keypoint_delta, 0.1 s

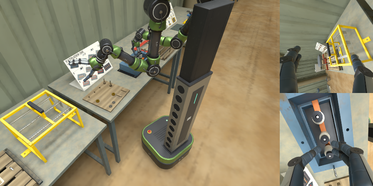R -30 852 1489, 4 100 -4, 73 -5 -68, 25, tips 0 -22 145, 12 20 147, -12 21 146. L -370 600 830, -91 34 -24, 33 94 9, 126, tips 0 75 145, 12 -74 147, -12 -74 147. Base. Camera 1846, 1 68 73, 100 -1 0

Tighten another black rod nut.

R510499515497500503501499494t500499500i500500500m500500500 L500500500500500499501500499
